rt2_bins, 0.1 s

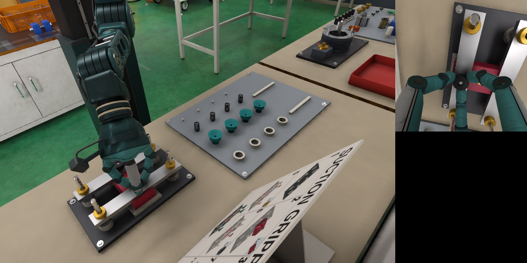R 449 -280 921, 8 -6 -99, -90 42 -10, 23, tips 0 -20 152, 17 10 152, -18 10 152. Base. Camera 791 -424 1350, -53 53 -66, 74 67 -6

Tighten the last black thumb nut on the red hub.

0 128 128 128 128 128 128 212 128 128 128 128 129 128 128 128 128 128 128 128
